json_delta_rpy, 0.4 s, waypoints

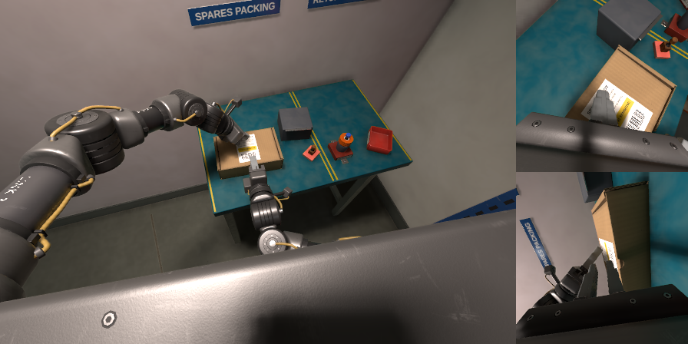R 508 -63 104, 97 1 -25, -25 -1 -97, 17. L 637 -54 86, 25 -52 -82, -90 -44 0, 0. Base. Camera 115 -11 742, 48 -8 -87, -17 -99 0

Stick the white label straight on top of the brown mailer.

{"right": {"position": {"x": -56.8, "y": -44.5, "z": 27.0}, "rotation": {"roll": -0.2, "pitch": -0.3, "yaw": -0.1}, "grip": 0.71}, "left": {"position": {"x": -33.1, "y": -0.8, "z": 7.5}, "rotation": {"roll": 0.1, "pitch": 0.1, "yaw": 0.0}}}
